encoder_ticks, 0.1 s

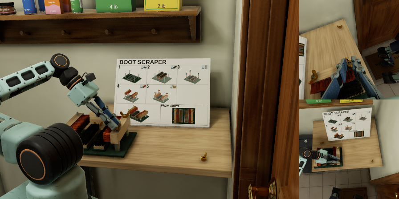R joints -95 87 -99 102 -135 -81 68, 430 157 944, 17 -67 -72, -97 -25 0, 17. Torso joints 294. Base. Camera -364 -527 1414, 78 52 -35, 54 -84 -5
972,3036,920,3211,508,1129,2819,17,294,0,0,2048

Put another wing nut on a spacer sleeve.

1010,3041,922,3165,502,1076,2876,8,294,0,0,2048
